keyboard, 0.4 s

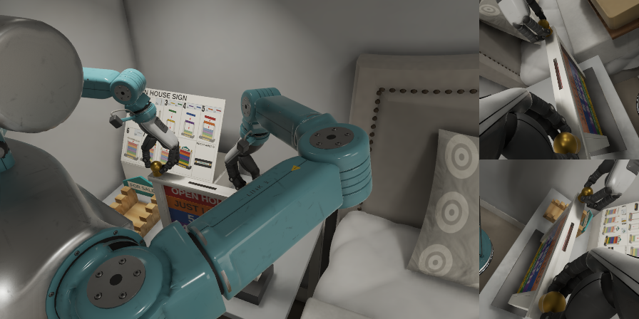R -6 536 682, 27 94 -22, -71 34 61, 23, tips 15 25 125, 24 62 125, 6 64 126. L -247 536 794, -34 94 1, -94 -34 1, 23, tips 16 -23 124, 24 -61 125, 6 -62 125. Base. Camera 1613, -3 55 83, 100 6 0

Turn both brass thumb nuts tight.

R> d1 e50 x15 L> a1 s1 e50 x15
